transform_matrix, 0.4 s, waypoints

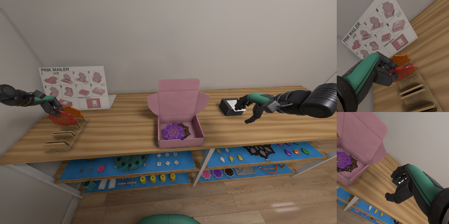R 468 -312 225, 20 4 -98, 96 18 20, 52, tips 15 13 124, 21 80 125, 4 81 125, -13 81 122, -27 83 109. L 562 587 142, 1 0 -100, -99 -11 -1, 1, tips 18 -35 124, 28 -51 125, 5 -52 125, -13 -53 121, -28 -50 109. Base. Head 0 37. Camera 123 0 546, 74 0 -67, 0 -100 0
right matrix: -0.182 0.963 0.200 0.468 0.983 0.179 0.037 -0.312 0.000 0.203 -0.979 0.225; gripper: 0.052; thumb: 0.015 0.013 0.124; index: 0.021 0.080 0.125; middle: 0.004 0.081 0.125; ring: -0.013 0.081 0.122; little: -0.027 0.083 0.109
left matrix: 0.112 -0.994 0.007 0.562 -0.994 -0.112 0.004 0.587 -0.003 -0.007 -1.000 0.142; gripper: 0.001; thumb: 0.018 -0.035 0.124; index: 0.028 -0.051 0.125; middle: 0.005 -0.052 0.125; ring: -0.013 -0.053 0.121; little: -0.028 -0.050 0.109
base: 0.000 0.000 0.000
head: 0.001 0.649

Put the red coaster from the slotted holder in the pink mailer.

right matrix: -0.182 0.963 0.200 0.468 0.983 0.178 0.038 -0.312 0.001 0.204 -0.979 0.225; middle: 0.003 0.080 0.126; little: -0.027 0.082 0.109
left matrix: 0.113 -0.994 0.006 0.562 -0.994 -0.113 0.003 0.586 -0.002 -0.006 -1.000 0.203; gripper: 0.000; thumb: 0.019 -0.067 0.109; index: 0.019 -0.036 0.117; middle: 0.005 -0.045 0.122; ring: -0.012 -0.049 0.120; little: -0.026 -0.049 0.109
head: 0.002 0.649
